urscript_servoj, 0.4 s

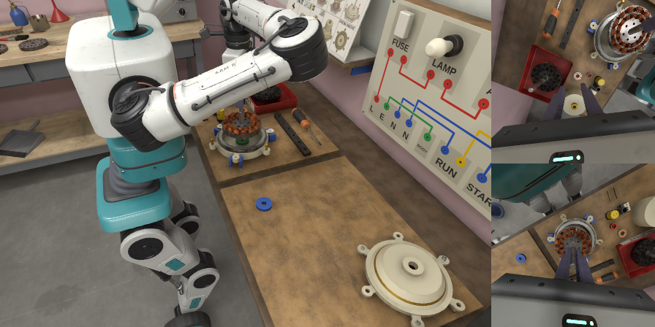R joints 113 18 -90 113 -67 88 -49, 321 -15 183, 0 0 -100, 59 81 0, 13. L joints 110 45 -91 108 108 -98 7, 415 186 194, 0 0 -100, -85 -53 0, 40. Torso joints 361. Base. Camera 68 -761 649, 25 70 -67, 94 -35 -2
servoj([1.9765, 0.3092, -1.5707, 1.9727, -1.1700, 1.5342, -0.8533]) # right
rq_move(230) # right
servoj([1.9221, 0.7792, -1.5903, 1.8890, 1.8800, -1.7063, 0.1205]) # left
rq_move(176) # left
set_torso([0.361])
set_base([0.000, 0.000, 0.0000])

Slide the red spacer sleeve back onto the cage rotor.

servoj([1.9809, 0.2862, -1.5636, 1.9470, -1.1677, 1.5375, -0.8527]) # right
rq_move(255) # right
servoj([1.9124, 0.7562, -1.6357, 1.9543, 1.9089, -1.6698, 0.4970]) # left
set_base([0.000, 0.000, 0.0002])
